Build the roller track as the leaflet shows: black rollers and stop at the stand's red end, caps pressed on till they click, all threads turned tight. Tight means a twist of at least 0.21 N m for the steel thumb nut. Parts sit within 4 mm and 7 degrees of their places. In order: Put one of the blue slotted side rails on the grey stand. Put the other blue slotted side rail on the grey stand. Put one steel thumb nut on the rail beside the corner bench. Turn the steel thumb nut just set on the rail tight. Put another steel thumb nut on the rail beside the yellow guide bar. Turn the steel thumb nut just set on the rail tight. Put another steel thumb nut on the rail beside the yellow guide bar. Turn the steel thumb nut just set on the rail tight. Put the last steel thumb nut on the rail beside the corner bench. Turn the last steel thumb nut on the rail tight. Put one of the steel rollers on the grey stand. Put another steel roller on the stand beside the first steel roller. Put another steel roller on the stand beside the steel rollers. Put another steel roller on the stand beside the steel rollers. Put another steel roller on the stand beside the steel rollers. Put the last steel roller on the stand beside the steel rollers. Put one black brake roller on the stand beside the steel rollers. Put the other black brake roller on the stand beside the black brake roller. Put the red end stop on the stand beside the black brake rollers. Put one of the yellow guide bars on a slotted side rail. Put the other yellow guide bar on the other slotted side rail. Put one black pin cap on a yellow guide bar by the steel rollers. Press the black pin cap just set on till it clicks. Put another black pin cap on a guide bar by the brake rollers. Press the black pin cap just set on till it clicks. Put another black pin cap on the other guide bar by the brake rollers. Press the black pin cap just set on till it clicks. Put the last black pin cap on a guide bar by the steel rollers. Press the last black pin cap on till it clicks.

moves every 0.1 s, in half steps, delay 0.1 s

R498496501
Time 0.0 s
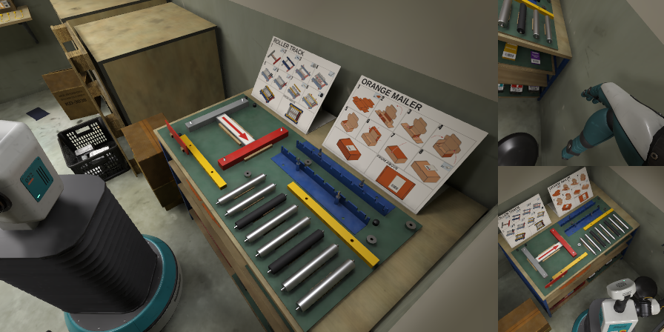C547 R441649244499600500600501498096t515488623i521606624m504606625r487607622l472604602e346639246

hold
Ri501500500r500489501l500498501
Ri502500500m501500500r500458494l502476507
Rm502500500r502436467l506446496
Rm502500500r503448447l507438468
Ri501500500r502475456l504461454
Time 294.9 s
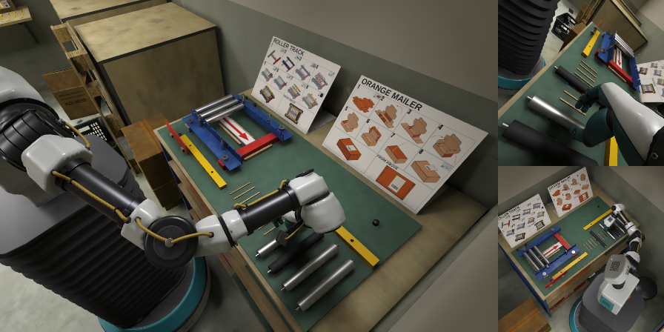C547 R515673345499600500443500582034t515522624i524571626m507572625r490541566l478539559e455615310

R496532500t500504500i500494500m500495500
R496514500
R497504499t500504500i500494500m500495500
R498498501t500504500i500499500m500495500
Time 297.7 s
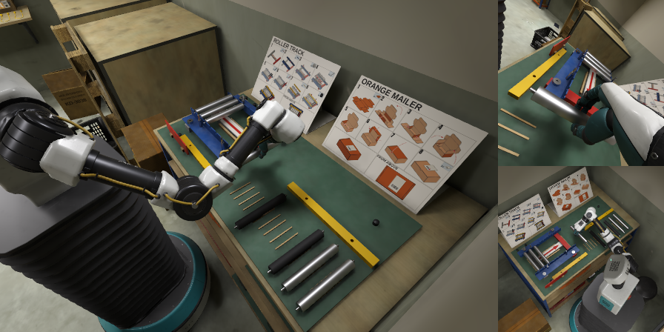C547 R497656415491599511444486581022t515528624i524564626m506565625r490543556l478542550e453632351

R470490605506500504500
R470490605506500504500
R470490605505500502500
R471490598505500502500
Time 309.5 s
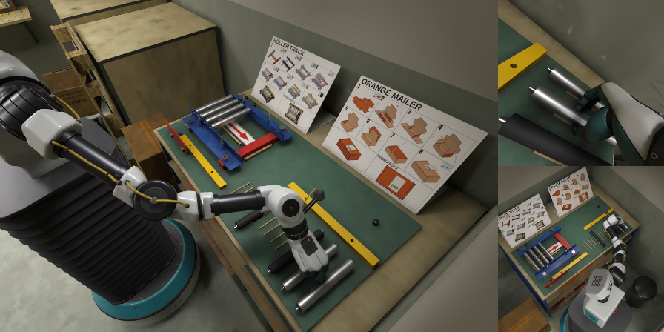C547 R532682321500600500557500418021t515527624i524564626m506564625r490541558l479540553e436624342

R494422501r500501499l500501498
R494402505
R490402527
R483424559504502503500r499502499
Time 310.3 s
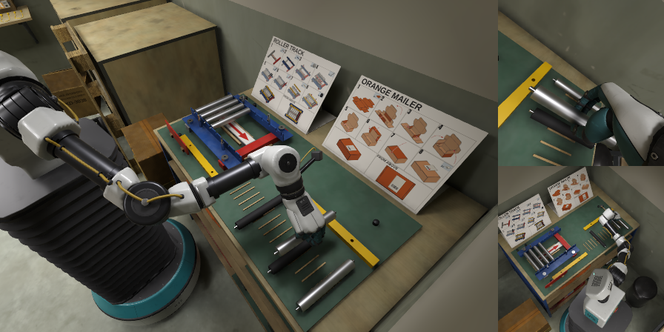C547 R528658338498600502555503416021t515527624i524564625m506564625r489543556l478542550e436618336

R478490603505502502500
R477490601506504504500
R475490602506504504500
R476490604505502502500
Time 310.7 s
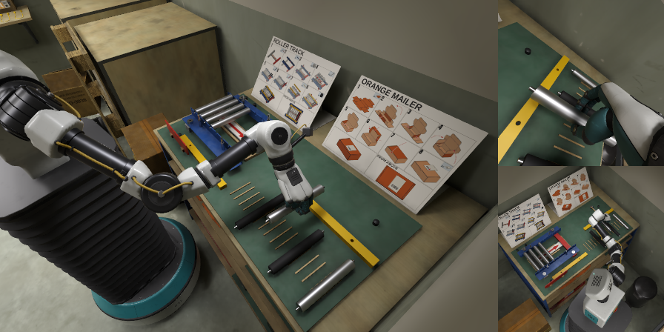C547 R524657360496600506553507415021t515527624i524564625m506564625r489543556l478542550e438626352

R477490601505502502500
R477490601506504504500
R477490601506504504500
R478490603505502502500
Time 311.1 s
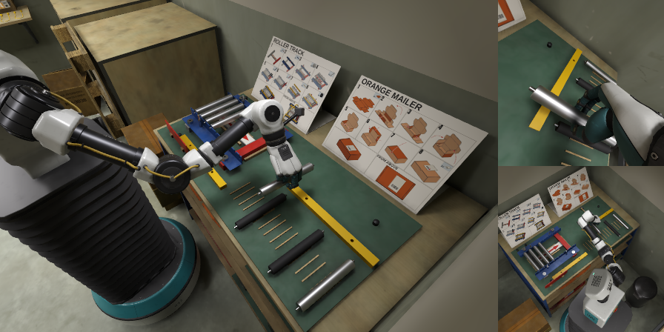C547 R520656383494599510551512414021t515527624i524564625m506564625r489543556l478542550e438630371

R477490601504502503500
R477490601504502503500
R477490601506504504500
R477490601506504504500
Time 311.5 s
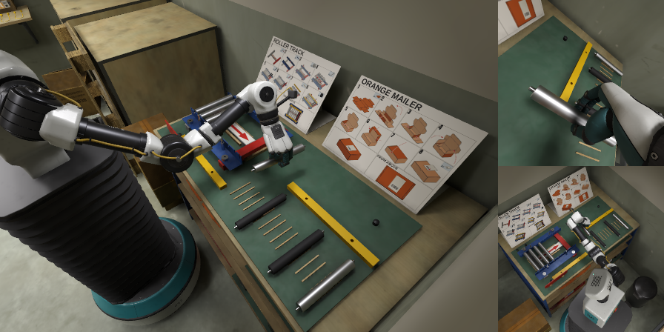C547 R515655405492599513549515414021t515527624i524564625m506564625r489543556l478542550e436629390

R477490601505502502500
R477490601505502502500
R477490597505504502500
R480490585505502502500
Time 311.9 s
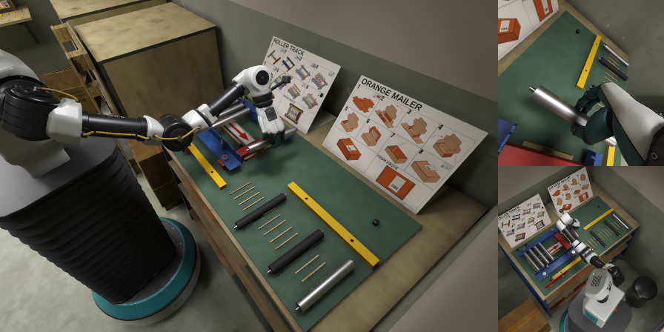C547 R511654428490598517546520414021t515527624i524564625m506564625r489543556l478542550e433622407

R485492558
R492492526
R495494504502502499500
hold
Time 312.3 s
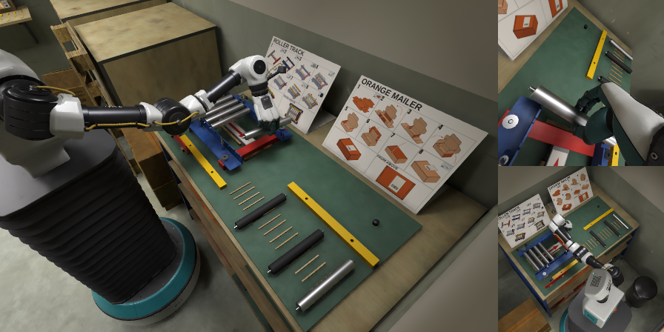C547 R508653441490598519545522414021t515527624i524564625m506564625r489543556l478542550e432616415

hold
B499504503
B496514510
B491527519
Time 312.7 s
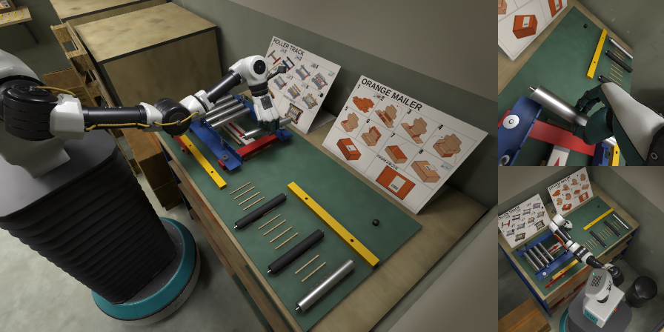C547 R508653441490597520545523414021t515527624i524564625m506564625r489543556l478542550e431616416

B487538527
B485543530
B486542529
B489534524
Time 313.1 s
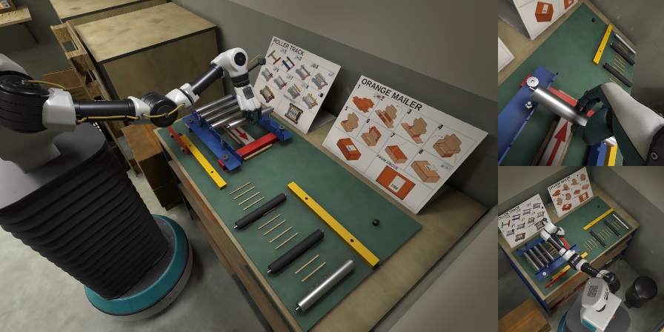C547 R489653461489597519551522417021t515527624i524564625m506564625r489543556l478542550e415617429

B493521516
hold
hold
hold
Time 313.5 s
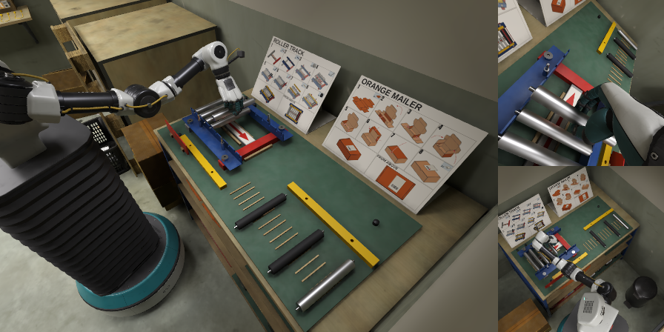C547 R476653473488598518555522420021t515527624i524564625m506564625r489543556l478542550e404616437

hold
hold
Rt502531488i497483494
hold
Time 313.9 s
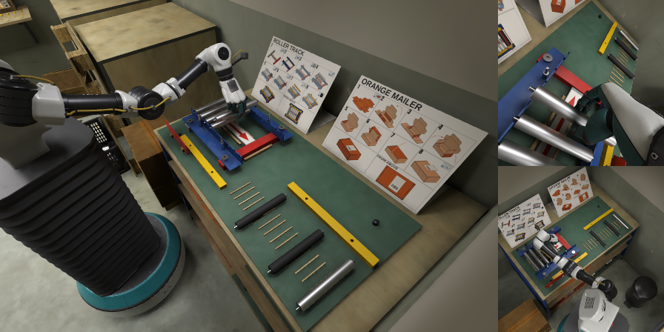C547 R478653472487597519555523420021t515527624i524564625m506564625r489543556l478542550e404616437

hold
hold
hold
R495520497
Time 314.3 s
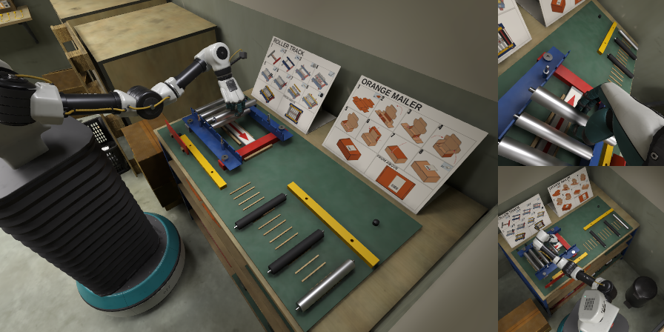C547 R477653472487597519555523420021t514527624i523563625m506564625r489543556l478542550e404616437

R491544499501500497500
R491556499
R496548499
R497534499
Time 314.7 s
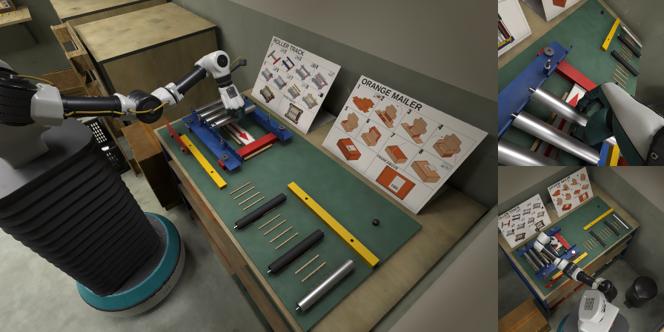C547 R477662472488597519555522420021t514527624i523563625m506564625r489543556l478542550e403620436

R498518501
R496508499
R496508499
R497506499
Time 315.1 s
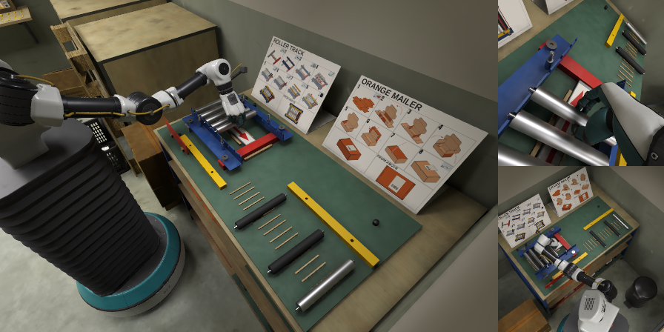C547 R477668472488597519555523420021t514527624i523563625m506564625r489543556l478542550e402621435

R497502499
hold
hold
hold
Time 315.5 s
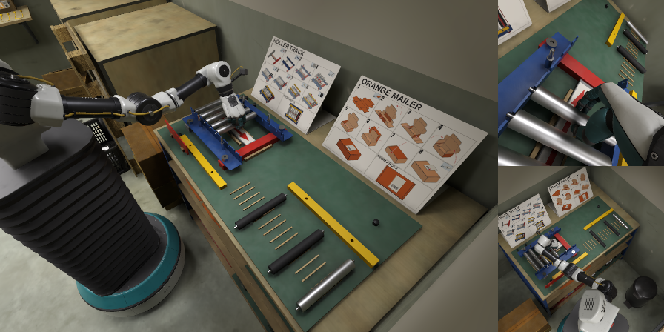C547 R477670472488597519555522420021t514527624i523563625m506564625r489543556l478542550e402621435

R496496499t501516496i499491498m500492497
Rt500499500i500499500m500499500
Rt500498500i500502500m500502500
Rt500496500i500504500m500504500
Rt500495499i500506499m500506499r500499502l500499501
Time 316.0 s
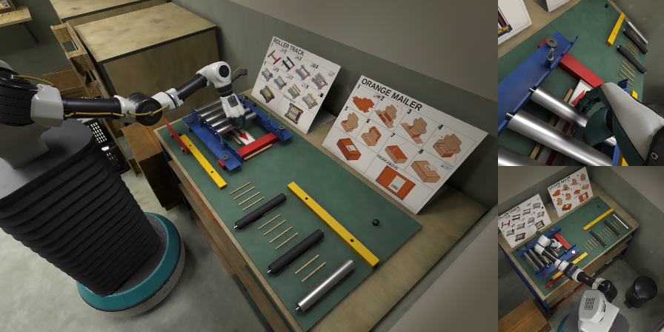C547 R477670472488597519555522420026t514525624i523566626m506566626r489543556l478542550e402621435

Rt501496500i500506499m500505499r501497503l501498505
Rt501499500i500503500m500503500r500499505l500499504
Rr500499503l501498506
R501480496r500501505
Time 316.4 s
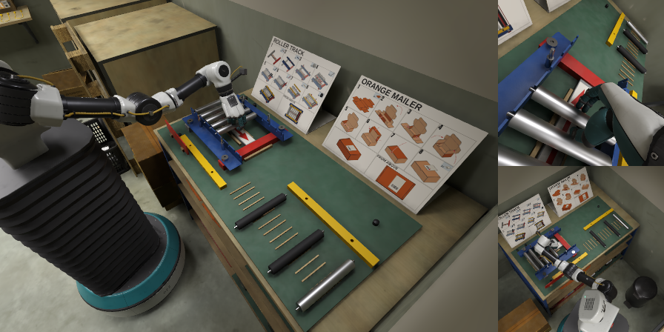C547 R476670472488597519555523420035t515521624i523572625m506572625r490541560l478540554e402621435

R501452491t500501500m500499500r500499505l501499504
R506432479i501500500m501500500r500499505
R514430458497496499500
R524446431495494497500l500500501
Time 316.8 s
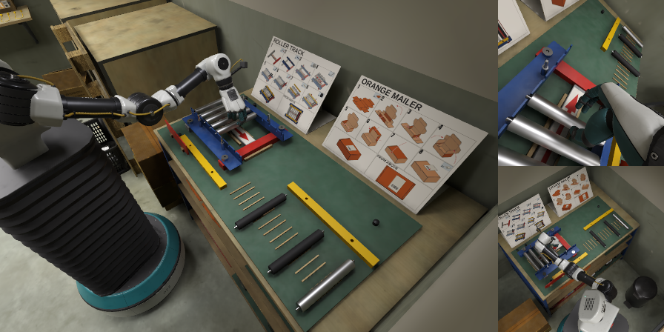C547 R478660469489597519556522420034t515523624i524571626m506571625r490540565l479539559e403621434

R532472410494494496500
R536490398494492496500
R537494395494492496500
R537492395494492496500
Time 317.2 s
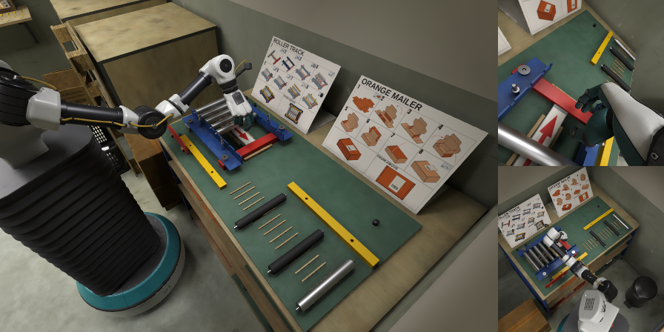C547 R486655449490598515561517422034t515523624i524571626m507571625r490540566l478539560e408626423

R537492395494492496500
R535494396494492496500
R536494398494492494500
R538494397494492494500
